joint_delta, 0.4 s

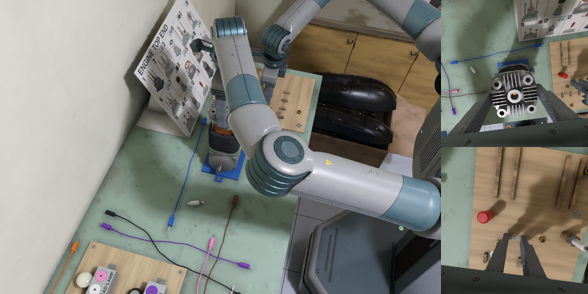R joints 99 44 -112 108 -89 73 62, 581 -244 850, 0 0 -100, 1 -100 0, 25. L joints 108 14 -94 78 -74 94 -116, 658 27 1065, 0 0 -100, 1 -100 0, 94. Torso joints 652. Base. Camera 466 737 1924, 16 -55 -82, -96 -29 0

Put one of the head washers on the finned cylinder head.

R496500499499497497500495 L498501499502499498501490 B500500500
